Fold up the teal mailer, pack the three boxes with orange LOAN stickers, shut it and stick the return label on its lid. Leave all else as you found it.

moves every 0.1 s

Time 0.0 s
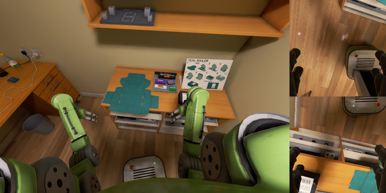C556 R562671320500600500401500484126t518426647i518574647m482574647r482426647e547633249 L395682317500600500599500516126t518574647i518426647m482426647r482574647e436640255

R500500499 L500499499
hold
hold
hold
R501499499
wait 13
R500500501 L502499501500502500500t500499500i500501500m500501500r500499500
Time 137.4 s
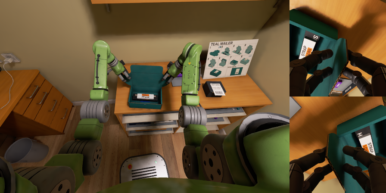C556 R535640377469593521447501416018t518483647i518517646m482517647r482484646e550615294 L467640380533593519454498589018t518518647i518484646m482483647r482516646e448609296

R493501486502537501500 L504503485501463498500
R493502484502537501500 L504505483501463498500
R491502482501537501500t500504499 L506506482501463499500t500496499
R488502483501537502500m500499500 L509507482501463499500
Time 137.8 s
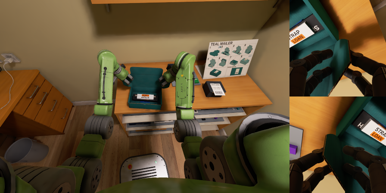C556 R533640372482592536413503451020t518480647i518517646m482517647r482484646e546625282 L468641375522591535417498556020t518519647i518484646m482482647r482516646e453619283

R484503485501537503500t500505498 L513507483500463497500t501495498m500502499
R482503487501537505500t501506498 L517507484500464494500
R480502489501535509500 L519507487500466490500
R479501492501531512500t500506498 L519507490499469488500t500496499m500500501
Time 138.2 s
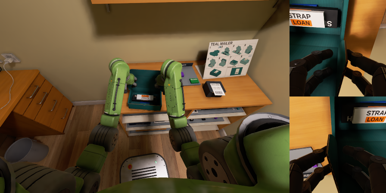C556 R526642365499590544401494510018t519482647i518517646m482516647r482484646e541630276 L475643368505590543400506499017t519517646i518484646m482484646r482516646e458623274

R486501496500518509500 L512504494499482492500
R494500498500506504500t500505499m500501500 L504501497500494497500
hold
L500500499
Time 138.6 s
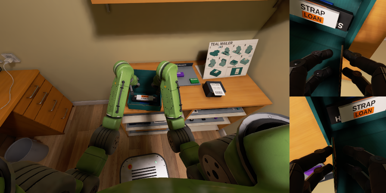C556 R523642364499590544404486526015t518485646i518517646m482516647r482483646e540631276 L478644367504590544403513482016t518515646i518484646m482484647r482517646e459623272

Rt500502499
Ri500499500m500498500r500501500 Lt500499500i500501500m500503499r500499500
R500500499t500499500i500496500m500495500r500505500 L500500499500501500500t500501500i500504500m500506499r500496500
R501500499500499499500 L499500499
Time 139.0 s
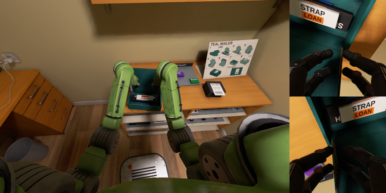C556 R523642364499590544404486526014t518486646i518516646m482515647r482484647e540631276 L478645367505590544402513483015t518515646i518485646m482486647r482516646e459623272

Ri500495500m500495500r500505500 L499499499500501500500t500501500i500504500m500505500r500496500
Ri500495500m500495500r500499500 Li500504500m500504500r500501500
Ri500495500m500495500 Li500504500m500504500
Ri500495500m500495500 Li500504500m500505500
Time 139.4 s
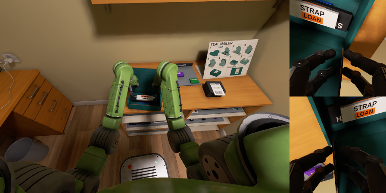C556 R523642364500590544404487525010t518484646i518510647m482509647r482485647e540631276 L478645367505590544402513484012t518517646i518489646m482491646r482516647e459623272

Ri500495500m500495500 Li500505500m500505500
Ri500495500 L500500498i500505500
R499502496502500500500t500506498i500493496m500492496r500510496 L500503496505500500500i500502500m500501500r500499500e497503487
R499505492505500499500t500513495i500485491m500484491r500520492 L499507492511500500500t500494498i500507496m500508496r500491497e494512471
